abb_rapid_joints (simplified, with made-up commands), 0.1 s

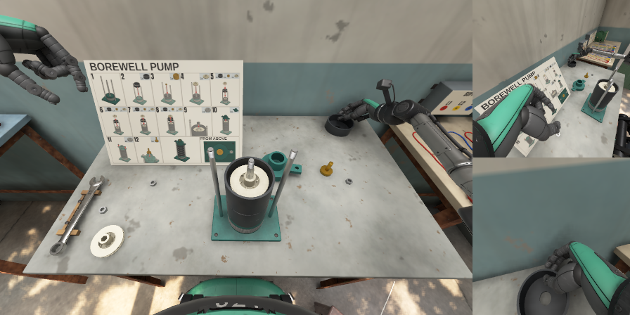R joints 48 44 -30 54 74 -38 26, 690 -405 32, 33 57 -76, 87 -50 0, 12, tips 15 34 124, 24 61 126, 6 60 125, -10 40 66, -21 39 60. L joints 71 85 -44 104 130 -80 -2, 404 288 309, -32 -45 -84, -82 57 1, 16, tips 15 -25 124, 15 -70 126, 6 -43 73, -10 -40 66, -21 -39 59. Torso joints 266. Base. Head 0 45. Camera 124 0 475, 63 0 -78, 0 -100 0
T_ROB_R: MoveAbsJ [48.3,43.8,-29.7,54.3,73.7,-38.4,26.4], v10, fine, tool0;
T_ROB_R: g_MoveTo 11.9;
T_ROB_R: Set_thumb [15.2,33.5,124.5];
T_ROB_R: Set_index [23.8,60.9,125.6];
T_ROB_R: Set_middle [6.0,60.0,125.2];
T_ROB_R: Set_ring [-9.8,40.2,66.3];
T_ROB_R: Set_little [-21.5,39.1,59.7];
T_ROB_L: MoveAbsJ [70.8,85.4,-44.1,103.5,130.3,-80.0,-1.9], v10, fine, tool0;
T_ROB_L: g_MoveTo 16.0;
T_ROB_L: Set_thumb [14.8,-25.3,124.1];
T_ROB_L: Set_index [14.8,-69.6,125.9];
T_ROB_L: Set_middle [5.9,-43.0,73.5];
T_ROB_L: Set_ring [-9.6,-39.8,66.3];
T_ROB_L: Set_little [-21.0,-38.9,59.5];
Set_torso [266.4];
Set_base [0.0,0.0,0.0];
Set_head [0.1,45.0];

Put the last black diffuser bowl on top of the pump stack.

T_ROB_R: MoveAbsJ [48.1,43.7,-29.5,54.1,73.9,-38.1,26.0], v40, fine, tool0;
T_ROB_R: g_MoveTo 2.6;
T_ROB_R: Set_thumb [15.2,38.5,124.5];
T_ROB_R: Set_index [23.8,54.9,125.6];
T_ROB_R: Set_middle [6.0,55.0,125.2];
T_ROB_R: Set_ring [-9.8,40.2,66.9];
T_ROB_R: Set_little [-20.6,39.1,59.4];
T_ROB_L: Set_thumb [14.8,-25.4,124.1];
T_ROB_L: Set_index [14.6,-69.3,125.8];
T_ROB_L: Set_middle [5.7,-43.2,73.7];
T_ROB_L: Set_ring [-9.6,-39.9,66.4];
T_ROB_L: Set_little [-20.9,-39.6,58.6];
Set_base [-0.2,0.0,0.0];
Set_head [0.0,44.9];
